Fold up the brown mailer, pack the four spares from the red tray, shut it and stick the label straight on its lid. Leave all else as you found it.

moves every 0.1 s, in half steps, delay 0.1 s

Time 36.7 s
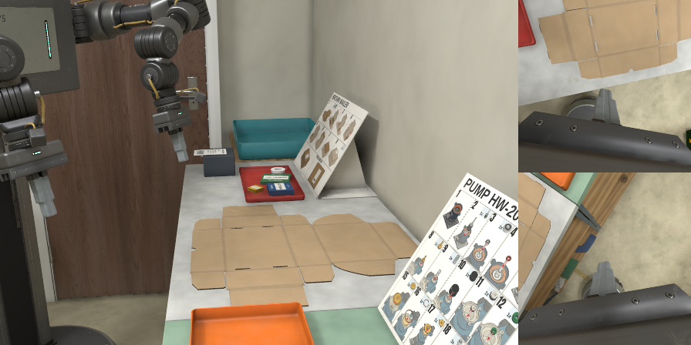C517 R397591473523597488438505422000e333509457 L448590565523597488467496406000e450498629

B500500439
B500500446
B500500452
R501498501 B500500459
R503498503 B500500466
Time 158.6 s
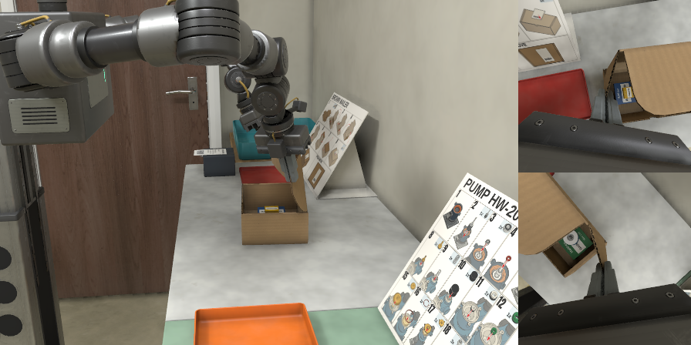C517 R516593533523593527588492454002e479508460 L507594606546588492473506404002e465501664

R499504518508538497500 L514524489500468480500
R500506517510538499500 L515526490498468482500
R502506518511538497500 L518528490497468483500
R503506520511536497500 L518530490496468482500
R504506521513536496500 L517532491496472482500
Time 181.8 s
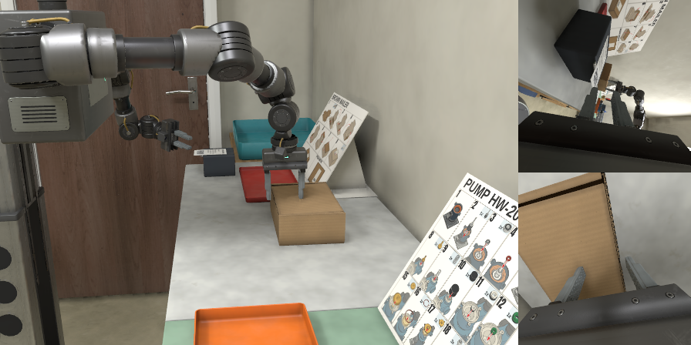C517 R513618573501600500400501493073e483521526 L434612706577515438512401490026e370548716

L468522507483486489500e433584451
L476514507490488493500
L494504503496494496500
L506498500
hold
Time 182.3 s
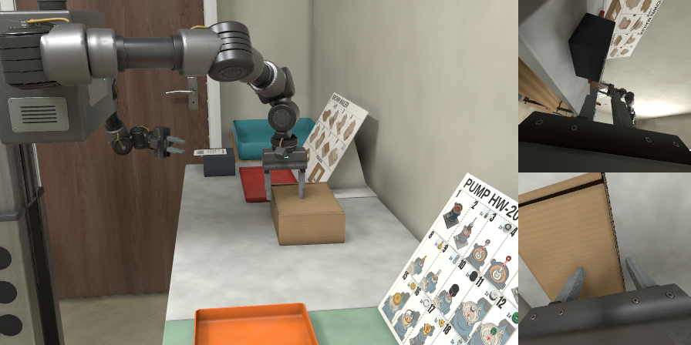C517 R513618573501600500400501493073e483521526 L428615707583505444506400501026e358562708

hold
hold
hold
L504500499
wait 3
R504472482500488503496 L521512487501502493500
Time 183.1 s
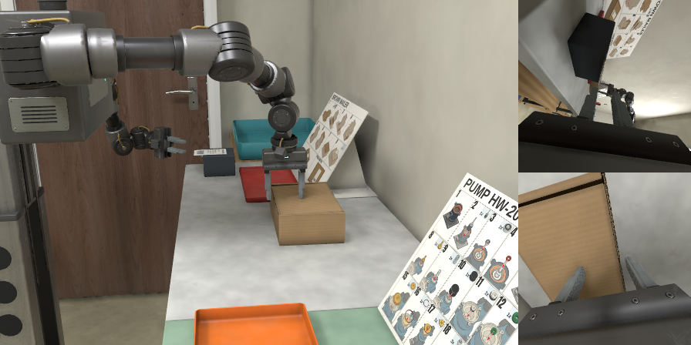C517 R513618573501600500400501493073e483521526 L429615707583505444506400501026e358562708

R514440460500474503487 L541522476501502487500e506532480
R528434432500456500500 L542518471501500490500e504516490
R532452411500442500491 L531506474501500496500e506494506
R535462399500436503500 L527500479
R537466402500436503490 L527500481500500500474
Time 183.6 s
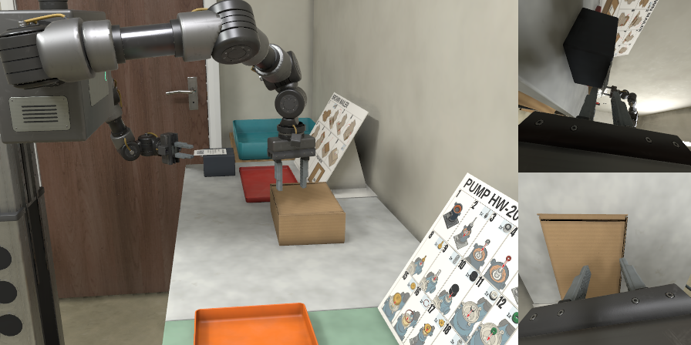C517 R518607560501600500407500464051e485509514 L436618702582499443499400500026e359566706

R538466405500436500500e504470431 L518500490
R536466404500436500491e502480429
R535466402500436500500e500482435 L500500500
R535468408500440500500e497486441
R522478440499462499500e498496462
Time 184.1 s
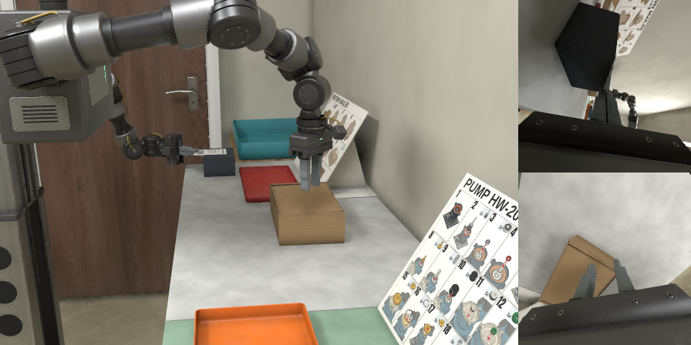C517 R527598534499600500442500418032e486502496 L440618700582499443499400500000e362565708

hold
hold
R500500503500500500500
hold
hold
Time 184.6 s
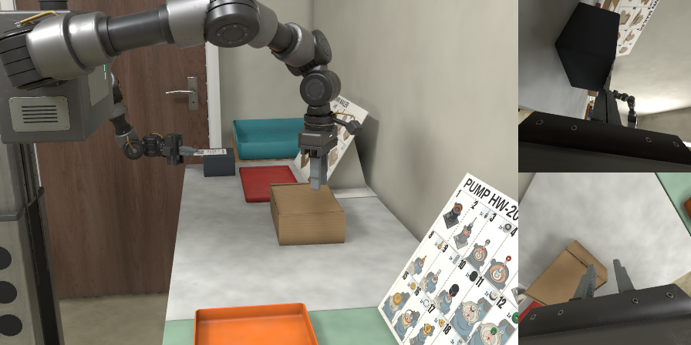C517 R530595527500600500457500410032e485501491 L440619700582499443499400500000e362565708

hold
hold
L497500500
L496500499
hold
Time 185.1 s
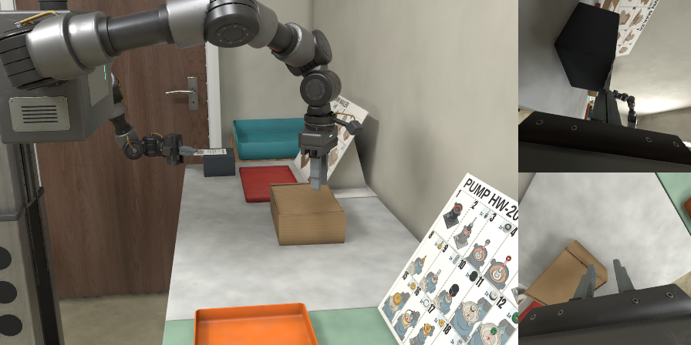C517 R530595527500600500457500410032e485501491 L440618700582499443499400500000e362565708

hold
hold
R499500499 L496496499500500503500
L496482499499500510500
L496464499497500517500
L499436499500500517500
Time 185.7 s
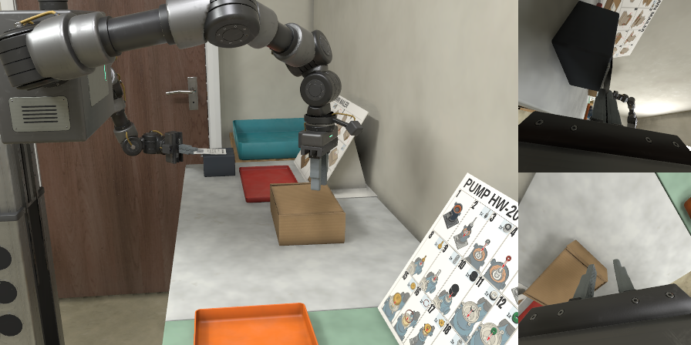C517 R530595527500600500457500410032e485501491 L440616700583503444504400501000e362560710

L506418491500500514500
L521426464499502510500
L538452433
R500500500 L549476416
L553490409500500500500
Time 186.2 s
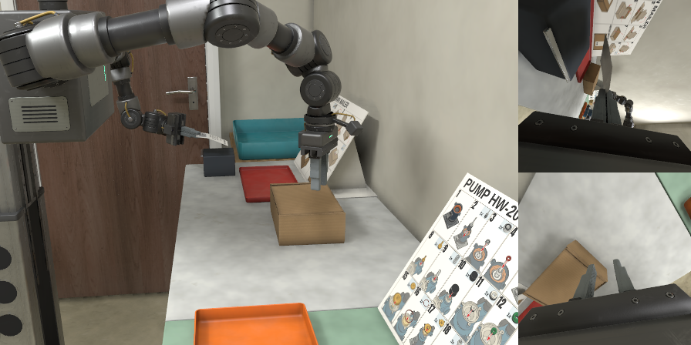C517 R530595527500600500457500410032e485501491 L445600690582510443514401501000e369533719

L554498405
R501500507500498500500 L554500405
R510502544499486496500 L556500406501502501500
R519504583499472490500 L556500406500502503500
R522504606497466486500 L556500406
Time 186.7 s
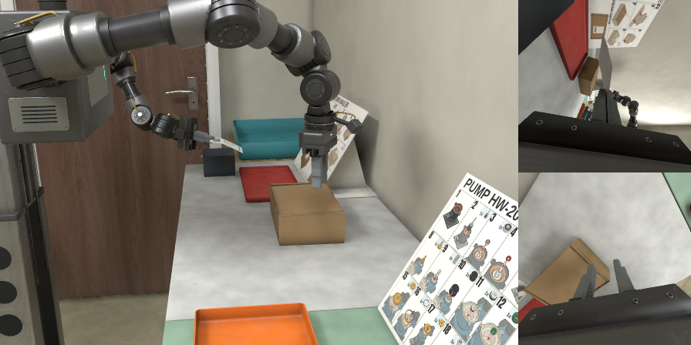C517 R532595532502600500463500407032e485501494 L460600665582511443514401501000e371537719

R523504610497464486500 L554500408
R523502607498464487500e489524596 L556498406
R523504604498466487500e484530596 L559498403
R525506603497466486500e478538599 L559500403501502501500
R522510597498468487500e471546598 L557500405
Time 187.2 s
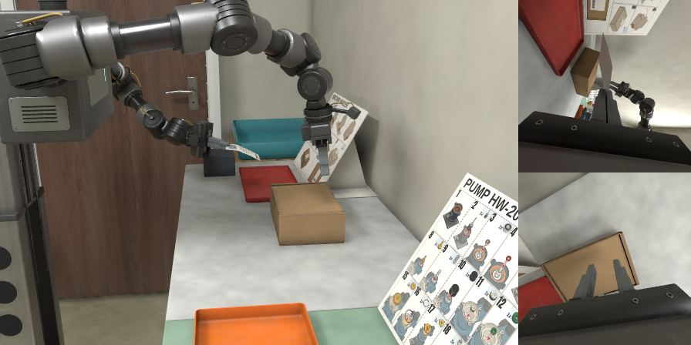C517 R538596561514599500495501400032e483507520 L474600640581511443515401502000e373557713

R510532564500480492500e479554561 L557500405
R502552524499492496500 L557500405
R500540497 L559498401
R500516494501500499500 L559498401500500503500
L557498402
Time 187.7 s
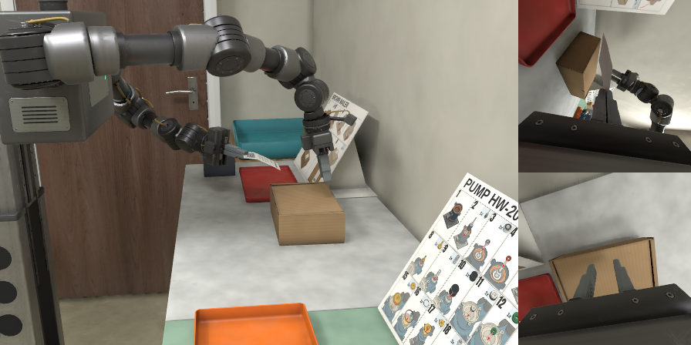C517 R540605572518598500507499400032e479519535 L489600615581512442515401501000e386579700

L554500405
L554500408500502500500
L556498406
L556498403e572532419
L556500403500500503500
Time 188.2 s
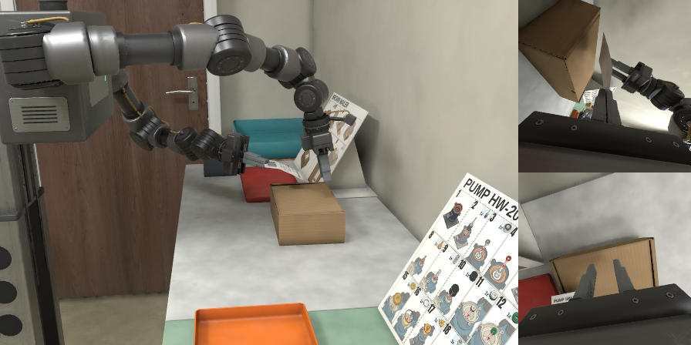C517 R540604572519598501507500400032e480518534 L503600589580512441516401501000e404595680

L553502406
L549510413500500503500
L535532439499500510500
L518554470499500513500
L506554491499500510500
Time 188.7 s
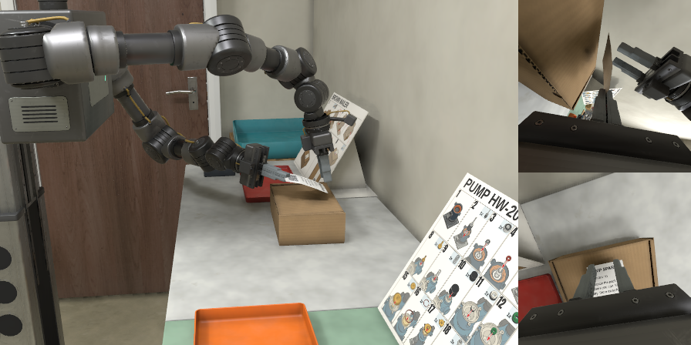C517 R540605571519598501507500400032e480518534 L515604568579516441521402502000e419600659

L500542500
L499522501
hold
hold
hold
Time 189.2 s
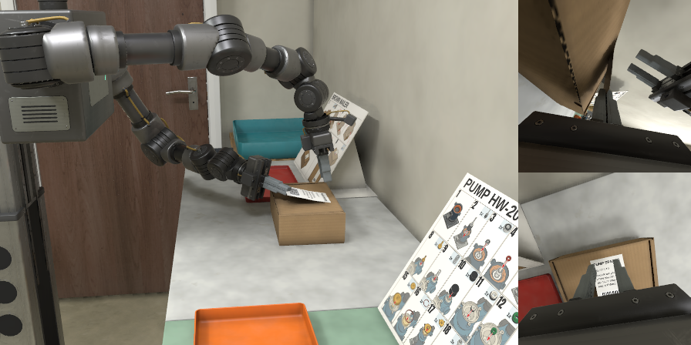C517 R540604572519598501507500400032e480518534 L516612568579518441524403502000e418602656

R500522500
R499544499
R499554499 L500502500
R500550500
R499538499
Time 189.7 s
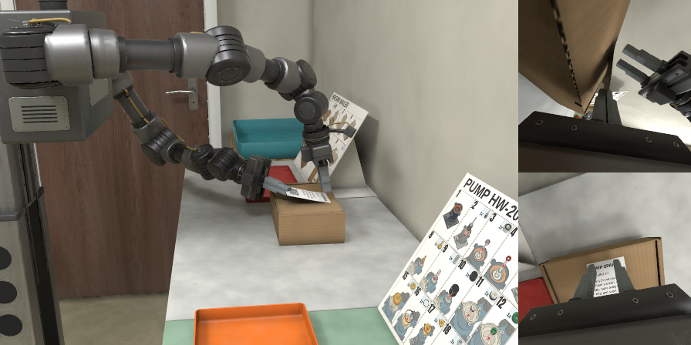C517 R540613571518598501507500400032e479524535 L516612568579518441524403502000e418602656

R500524500
R500510500
hold
hold
L500500500500500500516
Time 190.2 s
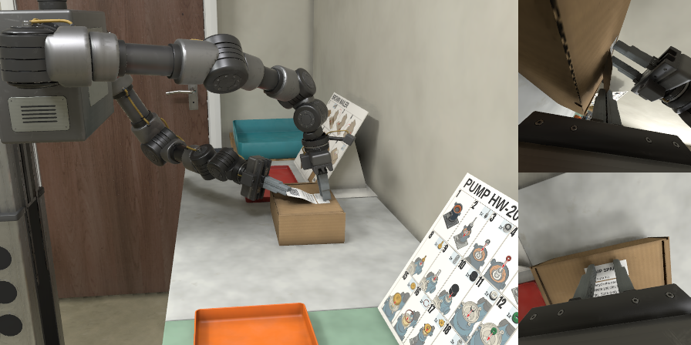C517 R540617571519598501507500400032e478528536 L516612568579518441524403502000e418602656

hold
hold
L500500500
hold
hold
hold
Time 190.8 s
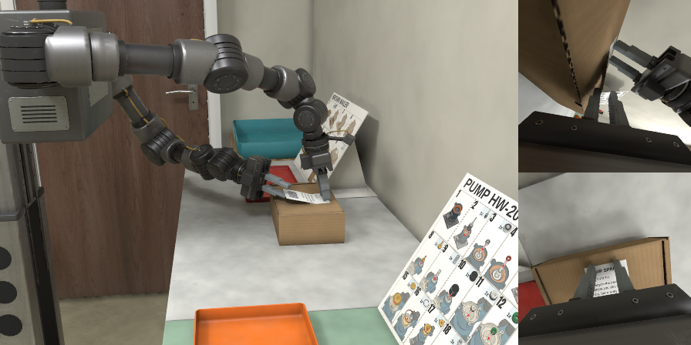C517 R540617571519598501507500400032e478528536 L515612568579518441524403502016e418602656

hold
hold
L503500500
hold
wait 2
L487498510
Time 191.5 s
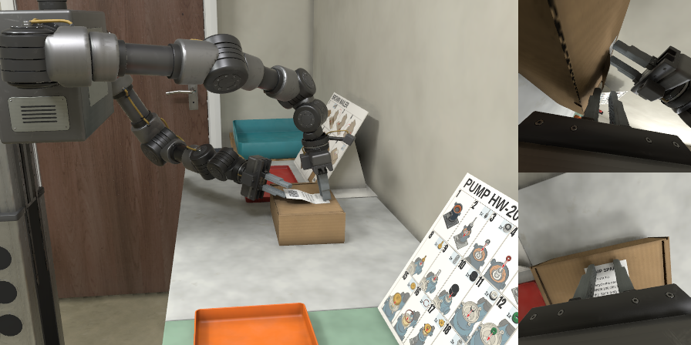C517 R540617571519598501507500400032e478528536 L516612568579518441524403502016e418602656

L475494520
L468494524
R500506500 L465492527
R500494500 L448488539
R496486499499500504500 L432484551
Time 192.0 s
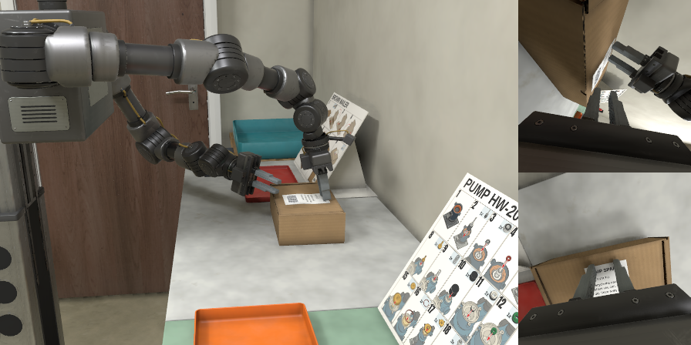C517 R540617571519598501507500400032e478528536 L508610574579518441524403502016e413602662

R470488496497500517500 L421482560
R445500496499500530500 L418478560500500500521
R456512496499500524500 L424470563
R482518499 L434462564500500500540
R497514500 L444452565499500499540
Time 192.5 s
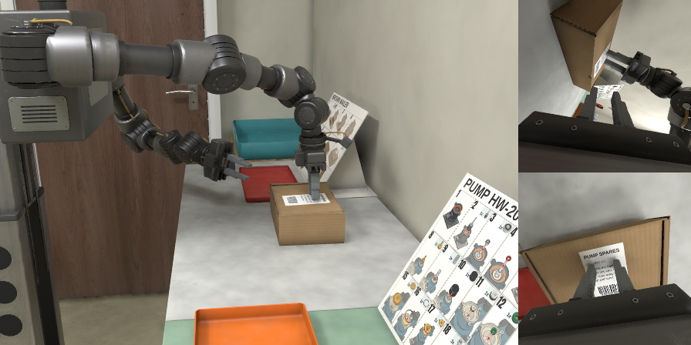C517 R532617571503600500507500400032e477528539 L488603590579519442524403502033e396597680

L452448563499500499530e465440575
R501494499 L472466540e485456550
R496486499 L493488513e496484518
R472490495500502500500
R448500493
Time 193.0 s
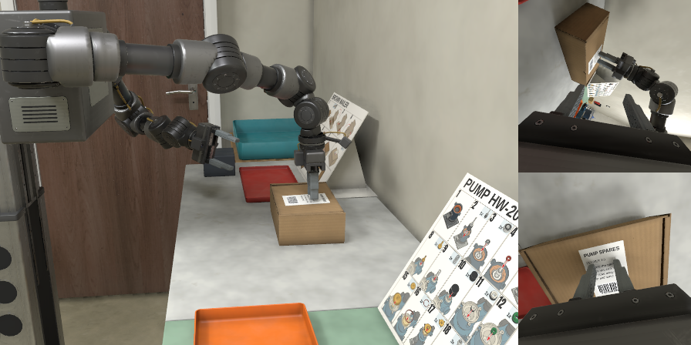C517 R531616571503600500507500400032e477528539 L480595601579518442524403502070e388586694

R459506496
R484514499
R497514503
hold
R500494503
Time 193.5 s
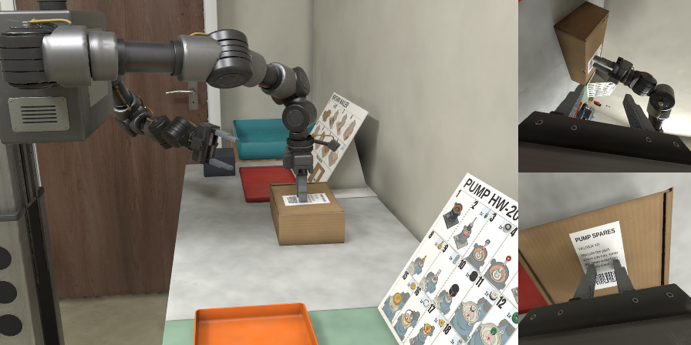C517 R524618570503600500507500400031e481525530 L479595600579518442524403502070e389586694

R494484500
R469488497
R446500495
R458510495
R484516499
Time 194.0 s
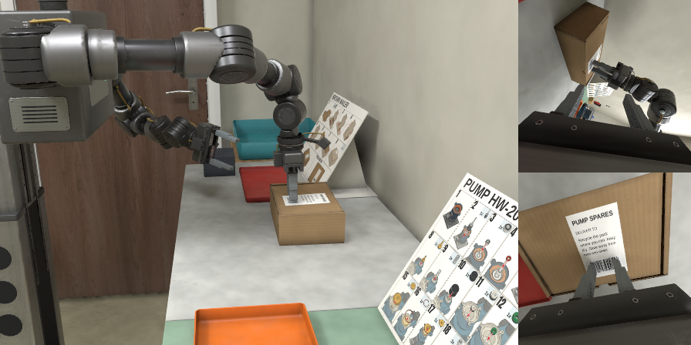C517 R517616570503600500507500400032e483522524 L480595600579518442524403502070e389586694

R499516501
R500502500
R501468496
R501434487499500499510
R501422465500500497500
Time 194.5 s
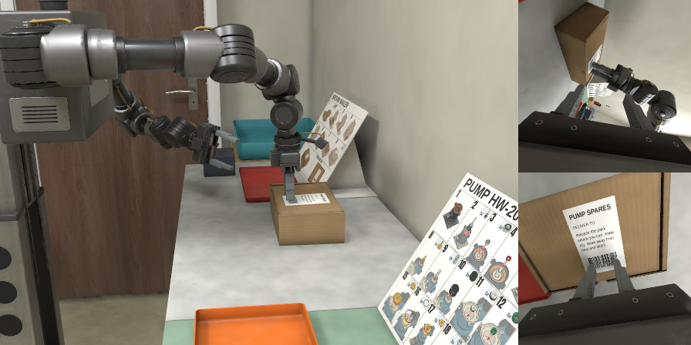C517 R516614569503600500507500400032e484522522 L480595601579518442524403502070e389586694

R498434439501498496519
R501444425501500493500
R504450419501500493510 L501500499
R502454421500500494500
R501452422500500494509e495458419
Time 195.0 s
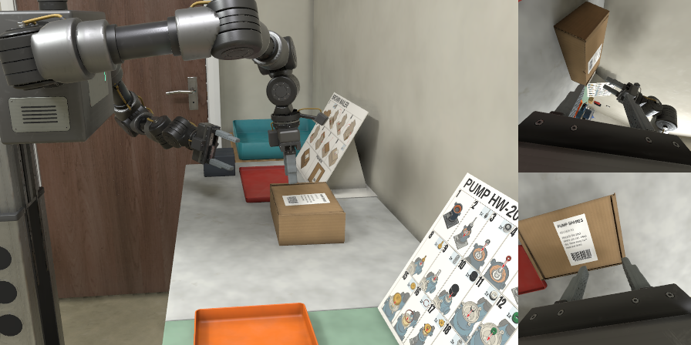C517 R517597552509600501507500400061e486509502 L480595600579518441524403502070e389586694

R501452422500500494500e487442425
R501456425500500494500e483442432
R500472452e488470458
hold
hold
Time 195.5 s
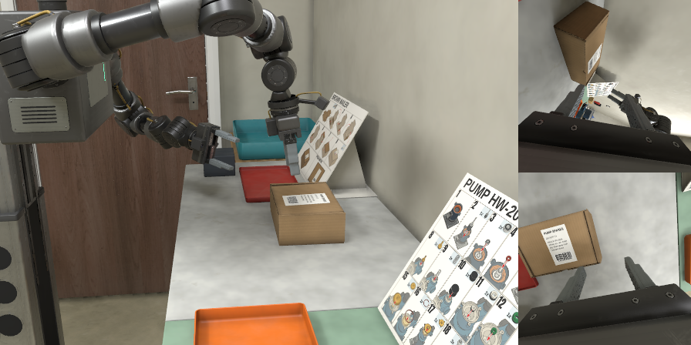C517 R516587535514599501507500400070e483497484 L480595600579518442524403502070e389586694

hold
hold
hold
R499500496
L499498499
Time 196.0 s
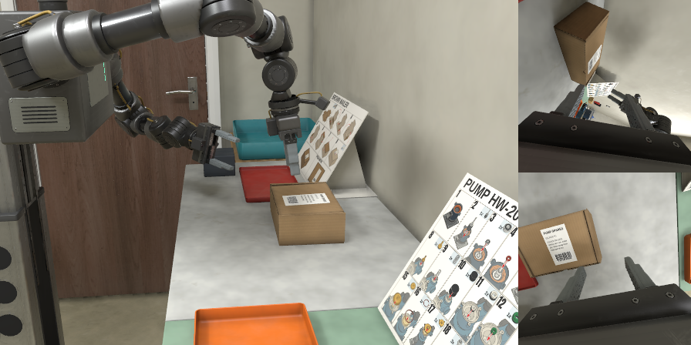C517 R516588536513599501507500400070e484497484 L480595600579518442524403502070e389586694

hold
hold
R499500499
R499500499
hold
hold
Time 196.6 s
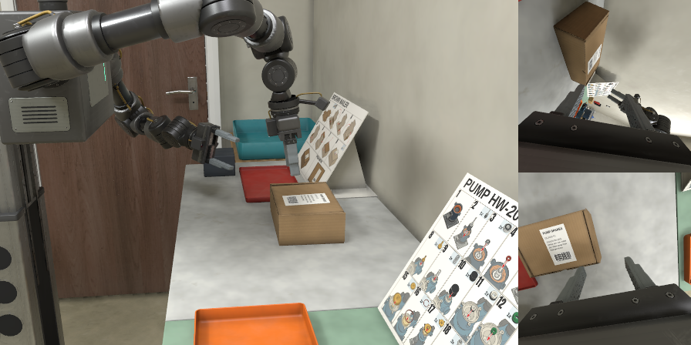C517 R516588535513599501507500400070e483497483 L480595600579518442524403502070e389586694

hold
hold
hold
hold
hold
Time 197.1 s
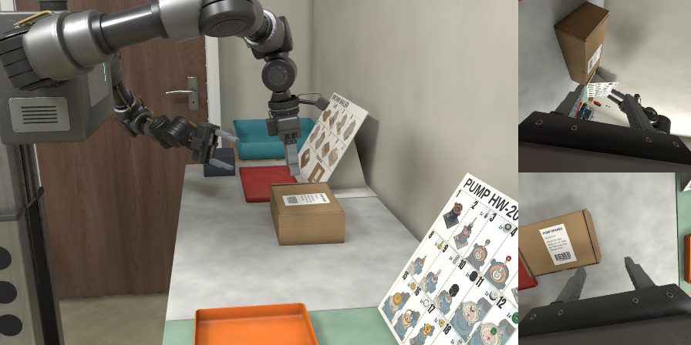C517 R516588535513599501507500400070e483497483 L480595600579518442524403502070e389586694

hold
hold
hold
hold
hold
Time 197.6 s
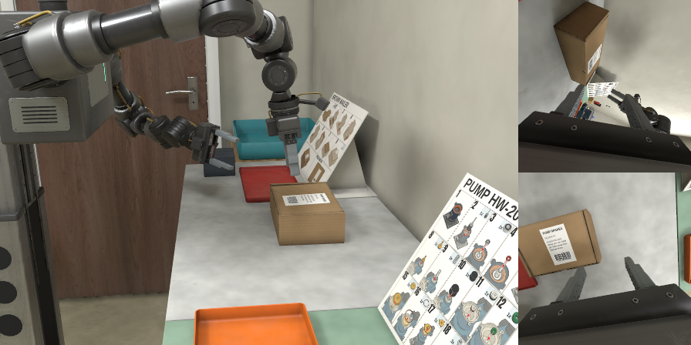C517 R516588535513599501507500400070e483497483 L480595600579518442524403502070e389586694

done
